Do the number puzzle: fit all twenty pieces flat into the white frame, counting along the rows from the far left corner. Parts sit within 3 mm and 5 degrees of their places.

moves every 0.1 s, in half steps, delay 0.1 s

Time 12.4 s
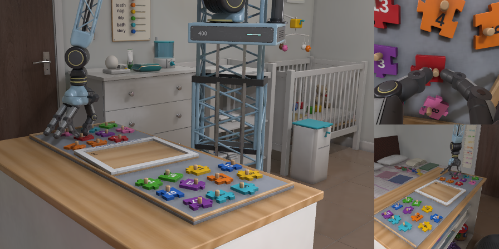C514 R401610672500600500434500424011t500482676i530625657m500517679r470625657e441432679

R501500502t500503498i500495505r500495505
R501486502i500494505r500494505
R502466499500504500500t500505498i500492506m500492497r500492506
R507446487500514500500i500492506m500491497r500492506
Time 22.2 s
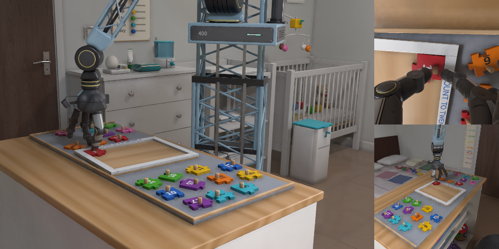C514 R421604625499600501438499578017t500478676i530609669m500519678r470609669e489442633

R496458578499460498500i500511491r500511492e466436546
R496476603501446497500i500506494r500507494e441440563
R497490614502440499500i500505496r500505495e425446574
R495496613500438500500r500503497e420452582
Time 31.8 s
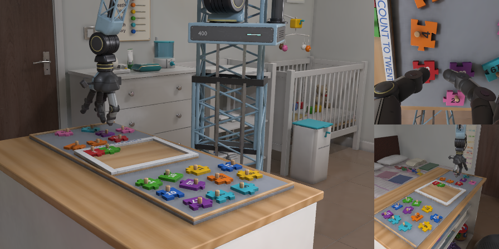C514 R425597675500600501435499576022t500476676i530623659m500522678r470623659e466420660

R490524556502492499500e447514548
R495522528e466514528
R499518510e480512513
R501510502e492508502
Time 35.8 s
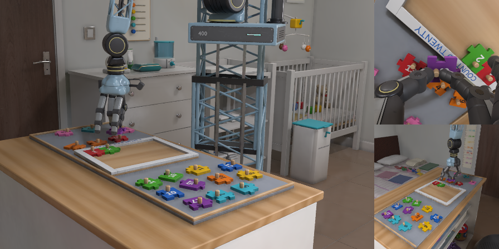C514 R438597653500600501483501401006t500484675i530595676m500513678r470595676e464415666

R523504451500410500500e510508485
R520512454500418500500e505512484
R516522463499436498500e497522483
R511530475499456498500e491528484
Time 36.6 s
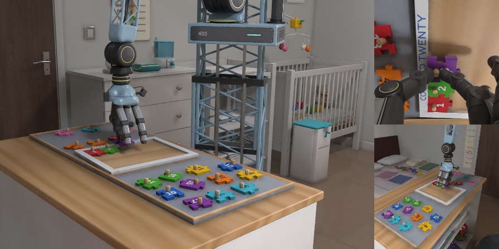C514 R444604641500600500559500419006t500484675i530595676m500513678r470595676e464421660

hold
R500498500
hold
hold
R497506499
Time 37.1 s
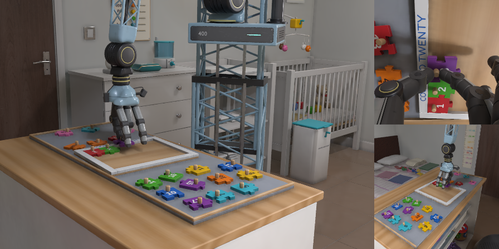C514 R444604641500600500559500419006t500484675i530595676m500513678r470595676e464422660

R497510499500502500500
R500512500
R500512500
R500512500
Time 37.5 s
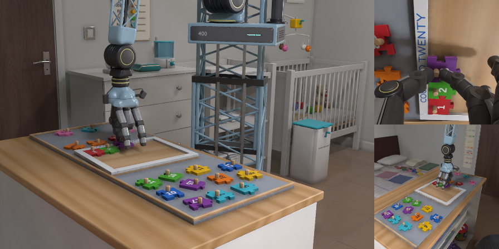C514 R444605641500600500558500418006t500484675i530595676m500513678r470595676e464423659

R498510501
R498506501
R500504500
hold
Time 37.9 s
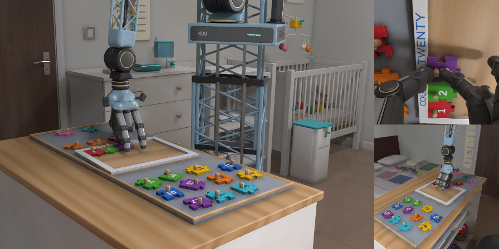C514 R443608641500600500558500418006t500484675i530595676m500513678r470595676e463425659

hold
hold
hold
Rt500503499m500494498
R500502500t500499500m500499500
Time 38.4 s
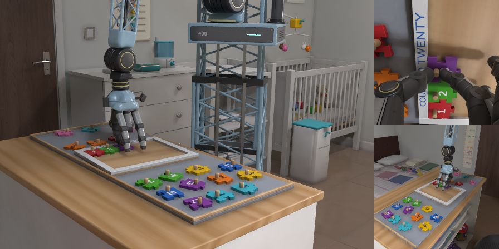C514 R444608641500600500558500418006t500484675i530595676m500513678r470595676e463426659

R500500500m500501500
hold
R500498500t500499500m500501500
R501496502m500501500
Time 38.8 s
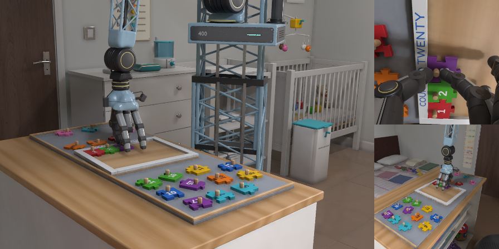C514 R444608641500600500558500418009t500482676i530595676m500515678r470595676e463426659

R500486500t500495500i500502499m500505500r500502499
R498474501500504500500t500494500i500515492m500507500r500515492
R495458503500516500500t500496500i500520489m500505500r500520489
R492448507500532500500i500520488m500503500r500520488
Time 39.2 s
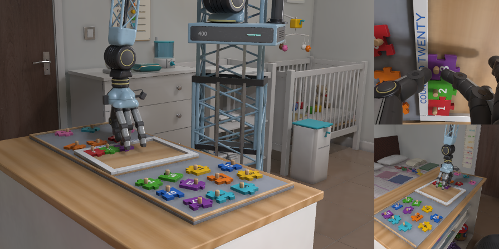C514 R443605641500600500557500418017t500478676i530599674m500519678r470599674e464423659

R487458510500554500500i500515489r500515489
R482476512500574500500i500510492r500510492
R476492514502590499500
R475498512500598500500i500505496r500505496
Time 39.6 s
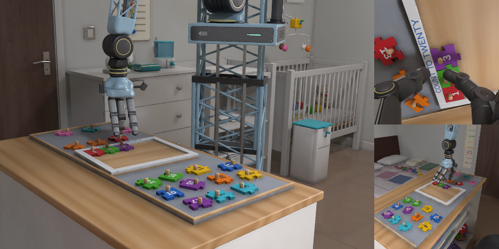C514 R441597643500600500523500403021t500477676i530620661m500522678r470620661e467416662

R474500515500600500500
R475500516500600500500
R475500516500598500500i500502498r500502498e515510478
R475500516500598500500e519512473
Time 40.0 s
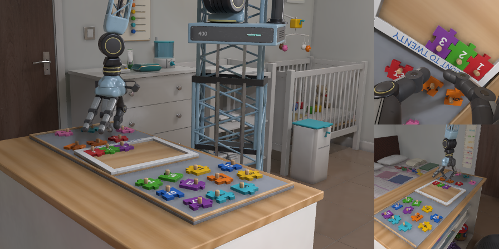C514 R435596646500600500452500412021t500477676i530623659m500522678r470623658e469417660

R474500515500600500500
R474500515500600500500
R474500515500598500500
R475500516501598502500
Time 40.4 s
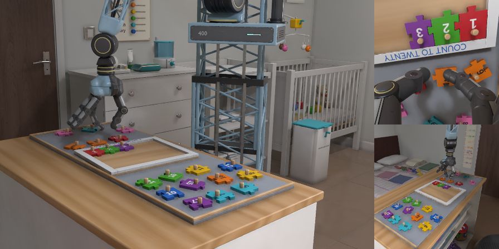C514 R429597649500600500406500467021t500477676i530623659m500522678r470623659e473420654

R474500515501600502500
R474500515500600500500
R476506514500594500500e521532468
R477510513501586502500e519534469
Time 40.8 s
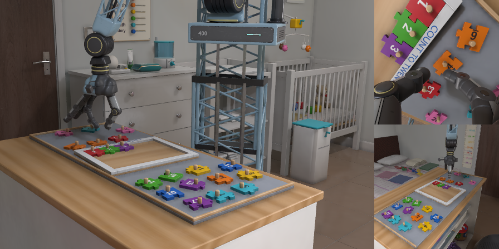C514 R424597652500600500408500539022t500477676i530623659m500522678r470623659e477424648

R483518510501568502500e509534475
R488524507500546500500e497530483
R494526506500524500500
R497518502
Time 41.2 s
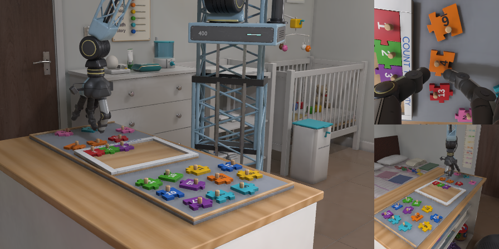C514 R420600654500600501439500579022t500477676i530623659m500522678r470623659e479432642

R500508500
R501502502500500500500
hold
hold
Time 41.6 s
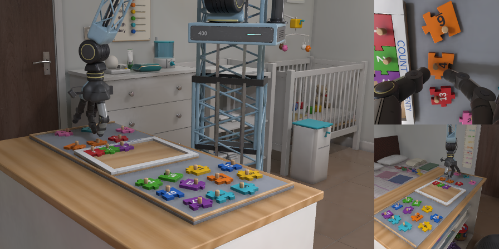C514 R420603655500600501442499581022t500477676i530623659m500522678r470623659e478434642

R502512499
R502524499
R500530500
R500526500t500501500i500502498m500498500r500502498
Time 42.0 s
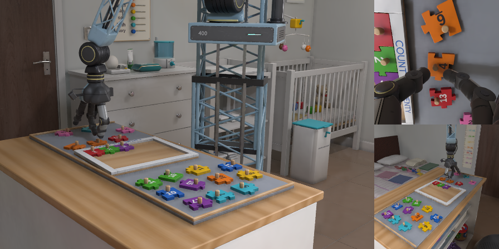C514 R420605655500600501442499581022t500477676i530623659m500522678r470623659e477435642

R500520500t500505500m500495500
R500512500m500495500
Rt500505500m500495500
R500500500t500505500m500494500
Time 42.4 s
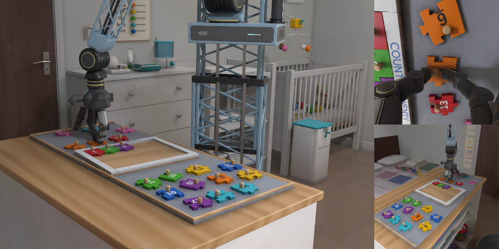C514 R420609655500600501442499581015t500480676i530622659m500518678r470622659e475439642

Rt500499500
Rm500494500
Rt500503499m500497498
Rt500506498i500500499m500493496r500500499
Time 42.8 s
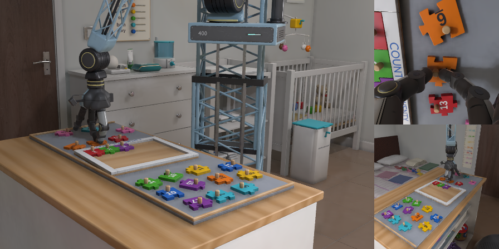C514 R420609655500600501442499581009t500480676i530622660m500513679r470622660e475439642

R500498500t500510497i500496503m500490495r500496503
R500484500i500493506r500493506
R501466502500496500500i500494505m500489496r500494505
R506448499500484500500i500495503r500495503
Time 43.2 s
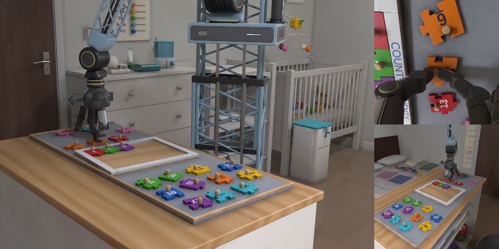C514 R420607655500600501442500581006t500483675i530614666m500513678r470614666e475438642

R513440499500468500500i500495503r500495503
R521452497500446500500t500506498e517448518
R529474495500426500500e504458523
R536490494500412500500e489466529
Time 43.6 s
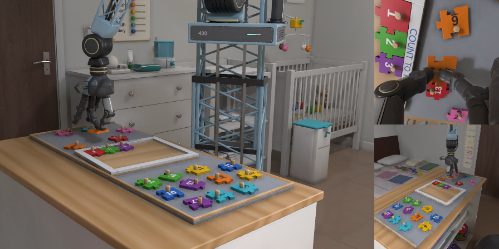C514 R423597654500600500420500560006t500483675i530603673m500513678r470603673e479427645

R536496494500406500500
R537498496502402499500
R538500495501400497500
R540500494499400498500
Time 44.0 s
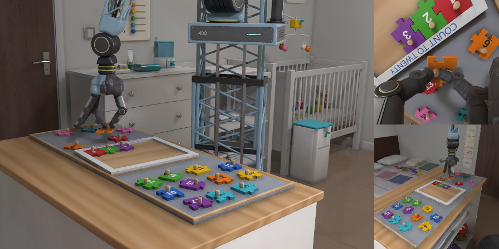C514 R431596653500600501400500495006t500483676i530603674m500513678r470603674e475420652

R538500495499400498500
R538500495499400498500
R540500494500400500500
R540500494500400500500
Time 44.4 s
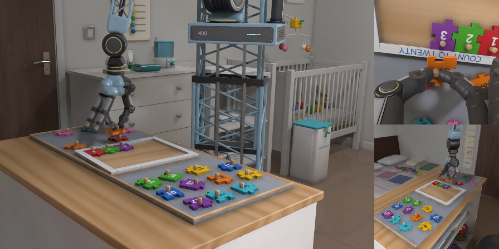C514 R439596651500600500430500429006t500483676i530603674m500513678r470603674e470416660

R540500494500400500500
R538500495499400498500
R540500494501402497500
R537504496500406500500
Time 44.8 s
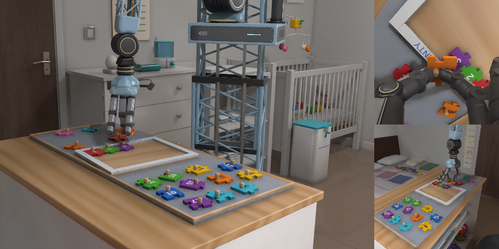C514 R448597650501600500497500400006t500483676i530603674m500513678r470603674e467414663

R536510494500412500500
R528522496500430500500
R519530496500450500500
R511530499500474500500
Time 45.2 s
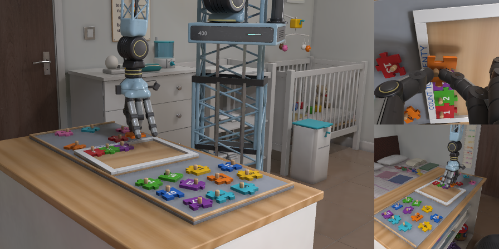C514 R454600649500600501552500415006t500483676i530603674m500513678r470603674e467415662

R504522500500490500500
R501512502
hold
R500500500
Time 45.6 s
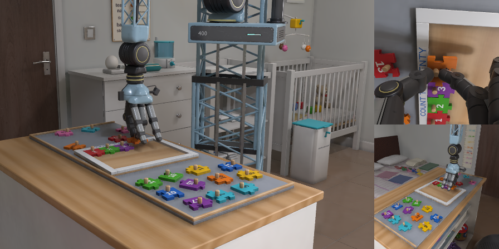C514 R455604649500600501559500420006t500483676i530603674m500513678r470603674e466419660

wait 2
R500506500
R499512498
R499514498
R499510498
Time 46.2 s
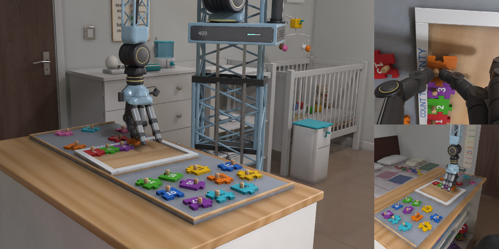C514 R455605649500600501559500419006t500483676i530603674m500513678r470603674e465421659

R500508500
R500508500
R500508500
R498504501
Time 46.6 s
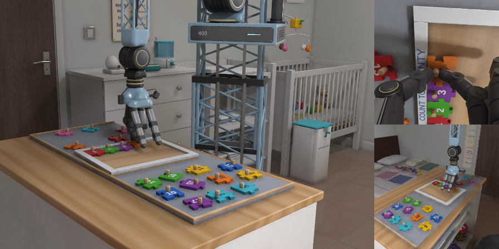C514 R455607649500600501559500419006t500483676i530603674m500513678r470603674e465423659

R498502501
hold
hold
hold
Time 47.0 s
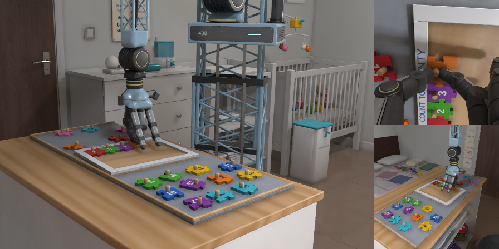C514 R455608649500600501559500419006t500483676i530603674m500513678r470603674e464423658

Rt500504499i500503498m500494498r500503498
R500502500t500501500i500501500m500499500r500501500
R500500500t500499500m500501500
hold
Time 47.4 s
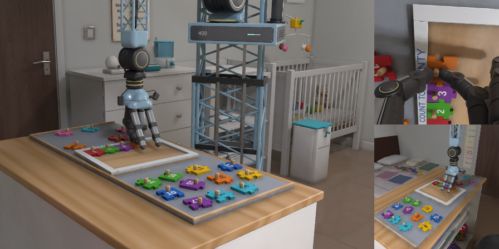C514 R455608649500600501559500419008t500483676i530602674m500514678r470602674e464423658

Rt500499500m500501500
R500496500t500499500i500499501r500499501
R502486499t500495499i500503498m500506499r500503498
R503474498500502500500t500494500i500512492m500507500r500512492
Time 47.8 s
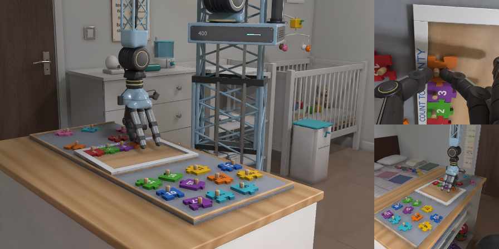C514 R455607649500600501559500419011t500481676i530603673m500515678r470603673e464423659

R513460486500506500500i500517488r500517488
R525450467500514500500t500498500i500514489r500514489
R547460441500524500500i500506495m500501500r500507495
R563478421500532500500i500505496r500505496
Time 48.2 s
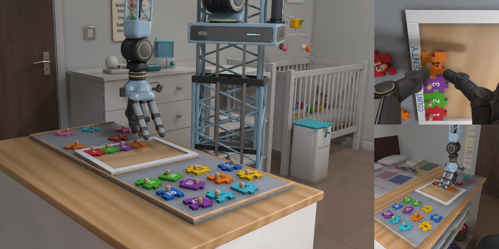C514 R458599644500600500553500415022t500476676i530615665m500521678r470615665e470416659

R573492409500538500500e601500434
R577496404500540500500r500506495e609506432
R580498400500542500500i500505496r500505495e611510436
R580500400500542500500i500505495r500504496e609514441
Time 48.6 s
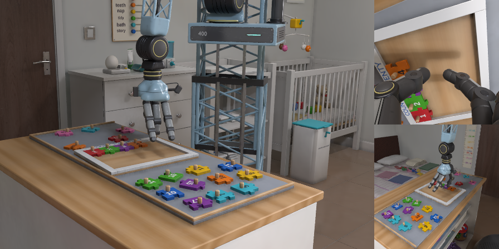C514 R474597625500600500527500404022t500476676i530620662m500522678r470621660e489415647

R578502401500540500500r500504497e612518446
R579500403500540500500i500505496r500503497e614520454
R579500403500540500500i500503497r500504496
R579498403500540500500r500502498
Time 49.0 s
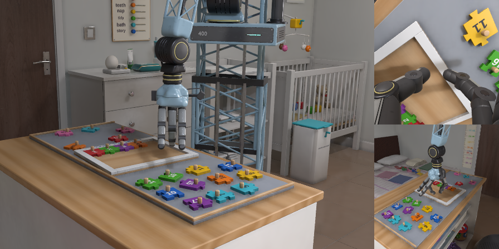C514 R490597604500600501497501400022t500476676i530621660m500522678r470623658e513418636

R578500401498542501500i500505496
R580500400498542501500i500503497
R581500400500542500500
R582500397500544500500i500505496
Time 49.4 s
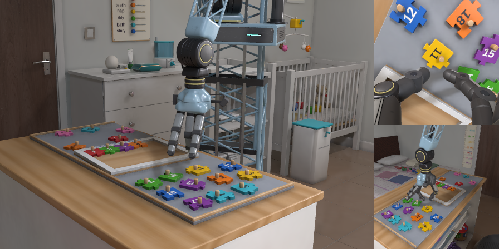C514 R507597584500600501467501406022t500476676i530621661m500522678r470625657e537425629

R580500398498544501500i500503497
R580500398498542501500e597558489
R579502403498540501500i500505496
R576508407498540501500i500503497
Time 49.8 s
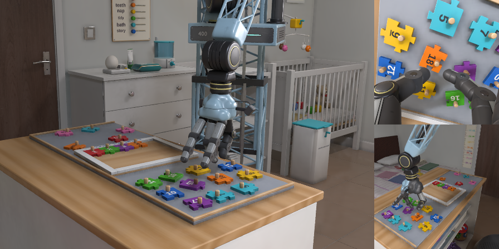C514 R524597562500600501439501421022t500476676i530619662m500522678r470625657e559437626

R562516422498534501500
R544524443498524501500i500505496
R525524467497514499500i500503497
R508520486
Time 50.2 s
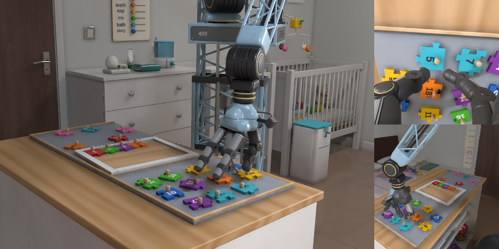C514 R536601547499600501423500436022t500476676i530620661m500522678r470625657e571451624

R498512497i500505496
Ri500505496
hold
Ri500503497
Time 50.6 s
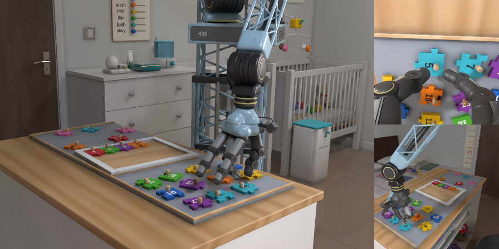C514 R537603546500600500422500437022t500476676i530623659m500522678r470625657e571454623

hold
R498508501
R499520503
R499528503
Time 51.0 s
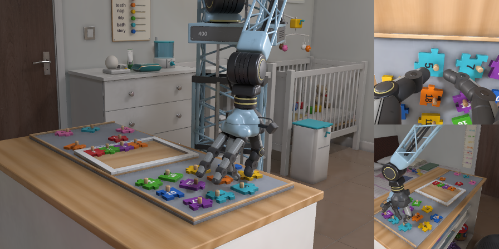C514 R536604546500600500422500437022t500476676i530624657m500522678r470625657e570454623

R498528501m500499500
R498522501t500503500m500496500
R500514500t500504500m500495500
R500506500t500504500m500495500
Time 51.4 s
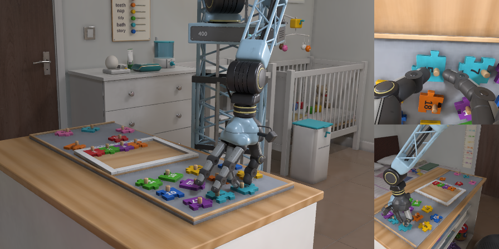C514 R536609546500600500422500437019t500477676i530625657m500520678r470625657e569458622

Rt500504500m500495500
R498502501t500504500m500500499
Rt500504500
Rt500501500m500498499
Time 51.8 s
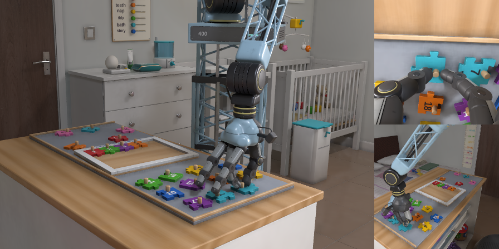C514 R536610546500600500422500437011t500482676i530625657m500517678r470625657e569458622

Rt500502499i500498502m500493499r500498502
Rt500505498i500493506m500489497r500493506
Ri500493506m500490497
Rt500507497i500492506m500490496r500492506
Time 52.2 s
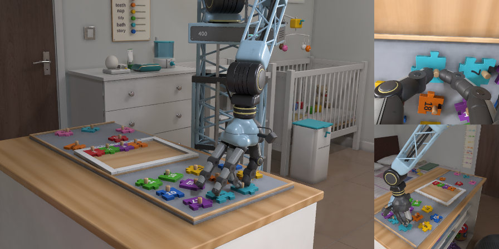C514 R536610546500600500422500437007t500483675i530621660m500513677r470621660e569459622

Ri500492506r500492506
Ri500492506r500492506
Rt500506498i500492505r500492505
Ri500492505m500490496r500492505
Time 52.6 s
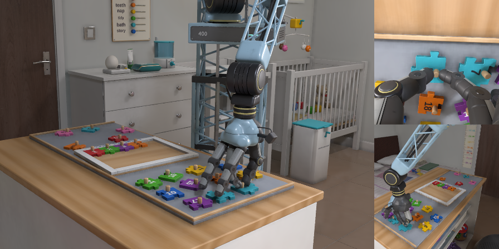C514 R536610546500600500422500437006t500483675i530611667m500513677r470612667e569459622

Ri500492505r500492505
Ri500492505r500492505
Ri500493504r500492505
R500498500
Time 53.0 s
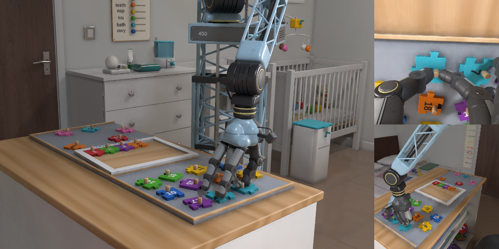C514 R536610546500600500422500437006t500483675i530602673m500513677r470602673e569459622

R498486501
R497468504500502500500e511478508
R490448515500508500500i500498501r500501499
R481438531500514500500
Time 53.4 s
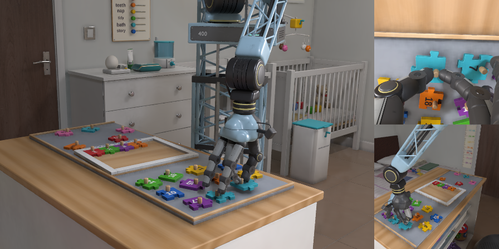C514 R536606547500600500421500438006t500483675i530599675m500513677r470598676e570456622

R463450560500524500500
R447470582500534500500r500498500
R437488600503540501500
R432496607503544501500r500496501e479454512
